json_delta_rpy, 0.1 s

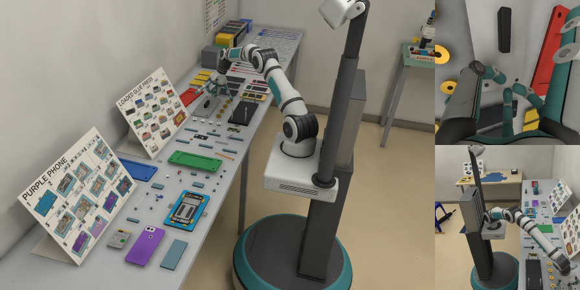R 598 -515 40, 33 10 -94, 56 -82 11, 18, tips 0 -17 133, 113 -37 129, 10 14 133, -10 14 133, -112 -36 130. Base. Camera 19 1341 1033, 23 -79 -57, -96 -29 1

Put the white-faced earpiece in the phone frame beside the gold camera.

{"arm": {"position": {"x": -8.6, "y": 10.4, "z": 0.4}, "rotation": {"roll": 0.1, "pitch": 0.3, "yaw": 0.6}}}
